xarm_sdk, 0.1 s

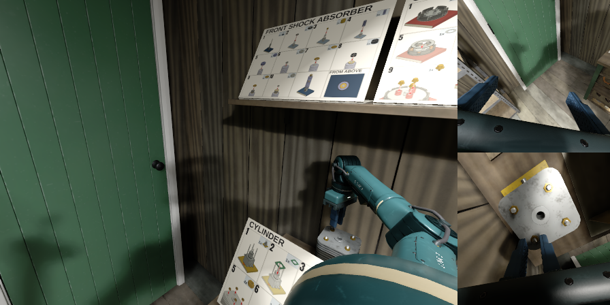R 195 -773 259, 0 0 -100, 37 93 0, 20. L 419 265 498, 68 -51 -53, -73 -55 -41, 110. Base. Head -50 17. Camera 90 -71 692, 62 -73 -29, -76 -64 0
right.set_servo_cartesian([194.9, -773.1, 258.5, 180.0, 0.1, 158.3])
right.set_gripper_position(158)
left.set_servo_cartesian([418.8, 265.1, 498.4, -141.9, -48.0, -83.2])
left.set_gripper_position(850)
base.move(0.0, 0.0, 0.0)
head.move(-49.9, 16.9)

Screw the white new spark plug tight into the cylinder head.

right.set_servo_cartesian([154.9, -759.7, 268.5, 180.0, 0.1, 168.3])
right.set_gripper_position(250)
left.set_servo_cartesian([418.0, 265.2, 498.7, -141.8, -48.0, -83.2])
